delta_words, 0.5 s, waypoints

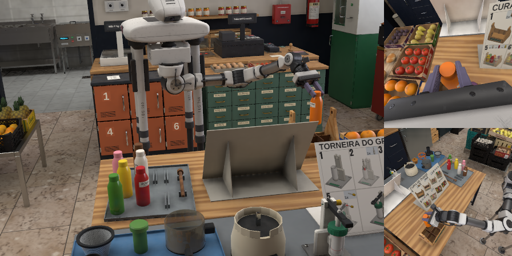R 527 489 1818, 33 55 -77, -92 0 -39, 33. Base. Camera 776, -1 33 95, 100 4 0

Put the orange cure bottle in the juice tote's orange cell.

R left 1 down 88 near 2 tipaway 0 close 32 B500500500
